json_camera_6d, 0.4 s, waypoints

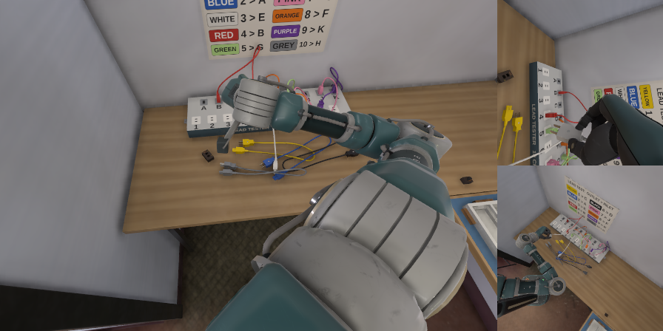R -3 -155 617, 36 3 93, -73 -61 30, 4, tips 18 32 124, 16 59 125, 6 45 63, -10 43 56, -22 42 50. Base. Head -45 57. Camera 693, 0 -54 -84
{"arm": {"position": [-0.003, -0.155, 0.617], "rotation": [-0.579, 0.790, 0.202, -0.731, -0.612, 0.301], "gripper": 0.004, "thumb": [0.018, 0.032, 0.124], "index": [0.016, 0.059, 0.125], "middle": [0.006, 0.045, 0.063], "ring": [-0.010, 0.043, 0.056], "little": [-0.022, 0.042, 0.050]}, "base": [0.000, 0.000, 0.000], "head": [-0.783, 1.001]}

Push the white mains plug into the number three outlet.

{"arm": {"position": [-0.039, -0.136, 0.667], "rotation": [-0.679, 0.565, 0.468, -0.418, -0.822, 0.387], "gripper": 0.000, "thumb": [0.018, 0.055, 0.115], "index": [0.019, 0.037, 0.115], "middle": [0.006, 0.045, 0.063], "ring": [-0.010, 0.043, 0.056], "little": [-0.022, 0.042, 0.050]}, "base": [0.000, 0.000, 0.000], "head": [-0.782, 1.001]}
